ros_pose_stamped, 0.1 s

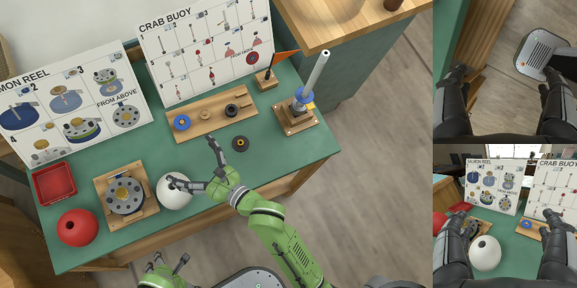R 552 -77 210, 90 32 -30, 34 -94 0, 126, tips 18 -74 146, 18 74 146, -18 74 147, -18 -74 147. L 325 110 56, 8 -11 -99, -92 -38 -4, 126, tips 18 74 147, 18 -74 147, -18 -74 147, -18 74 147. Camera 281 -1 1157, 28 -16 -95, -48 -87 0
right_pose: {position: {x: 0.5525, y: -0.0774, z: 0.2103}, orientation: {x: -0.795, y: -0.139, z: -0.581, w: 0.101}}
right_gripper: {position: 0.1261}
right_thumb: {thumb_x: 0.0185, thumb_y: -0.0741, thumb_z: 0.1464}
right_index: {index_x: 0.0184, index_y: 0.0739, index_z: 0.1462}
right_middle: {middle_x: -0.0184, middle_y: 0.0740, middle_z: 0.1466}
right_ring: {ring_x: -0.0184, ring_y: -0.0744, ring_z: 0.1466}
left_pose: {position: {x: 0.3246, y: 0.1103, z: 0.0562}, orientation: {x: 0.828, y: -0.556, z: 0.066, w: 0.023}}
left_gripper: {position: 0.1261}
left_thumb: {thumb_x: 0.0184, thumb_y: 0.0740, thumb_z: 0.1466}
left_index: {index_x: 0.0184, index_y: -0.0741, index_z: 0.1465}
left_middle: {middle_x: -0.0184, middle_y: -0.0741, middle_z: 0.1465}
left_ring: {ring_x: -0.0184, ring_y: 0.0741, ring_z: 0.1465}

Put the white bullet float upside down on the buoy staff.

right_pose: {position: {x: 0.5358, y: -0.0464, z: 0.1650}, orientation: {x: -0.781, y: -0.175, z: -0.585, w: 0.132}}
right_thumb: {thumb_x: 0.0185, thumb_y: -0.0739, thumb_z: 0.1462}
right_index: {index_x: 0.0184, index_y: 0.0738, index_z: 0.1463}
right_middle: {middle_x: -0.0184, middle_y: 0.0745, middle_z: 0.1465}
right_ring: {ring_x: -0.0184, ring_y: -0.0745, ring_z: 0.1464}
left_pose: {position: {x: 0.3249, y: 0.1104, z: 0.0560}, orientation: {x: 0.828, y: -0.556, z: 0.066, w: 0.023}}
